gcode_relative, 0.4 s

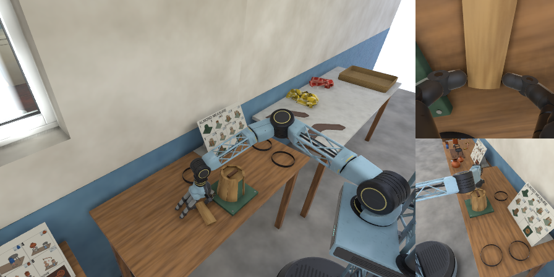R 799 121 8, 0 -1 -100, 54 84 0, 51, tips 0 -38 161, 30 125 157, 0 36 163, -30 125 157. Base. Camera 339 910 1130, 38 -71 -59, -88 -48 2

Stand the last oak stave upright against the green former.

G91 G1 X0.5 Y0.0 Z0.1 A0.0 B0.0 C0.0 S45.3
M100 (thumb) 0.0 3.1 -1.2
M100 (index) 0.0 -2.7 1.5
M100 (middle) 0.0 -4.6 -3.1
M100 (ring) 0.0 -1.9 1.9
